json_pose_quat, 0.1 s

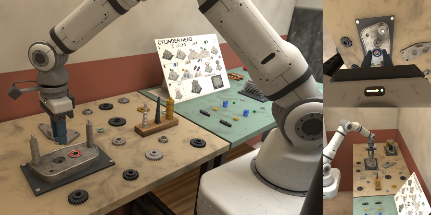R 471 422 105, -1 -1 -100, 100 7 -1, 31. Base. Camera -183 575 496, 73 -54 -42, -58 -81 6
{"arm": {"position": [0.471, 0.422, 0.105], "rotation": [0.001, -0.681, -0.732, 0.005], "gripper": 0.031}, "base": [0.000, 0.000, 0.000]}

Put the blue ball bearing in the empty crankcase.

{"arm": {"position": [0.474, 0.431, 0.078], "rotation": [0.001, -0.681, -0.732, 0.002], "gripper": 0.022}}
